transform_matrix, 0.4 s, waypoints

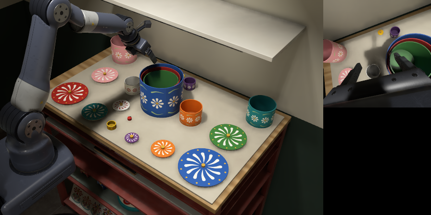R 657 -3 199, 52 -2 -85, -4 -100 0, 97. Base. Camera -361 -903 1038, 60 48 -64, 62 -78 0
matrix: 0.851 -0.044 0.524 0.657 -0.037 -0.999 -0.023 -0.003 0.524 0.000 -0.852 0.199; gripper: 0.097
base: 0.000 0.000 0.000

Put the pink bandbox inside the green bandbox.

matrix: 0.851 -0.045 0.523 0.657 -0.038 -0.999 -0.024 -0.001 0.524 0.001 -0.852 0.200
base: 0.005 0.092 0.000
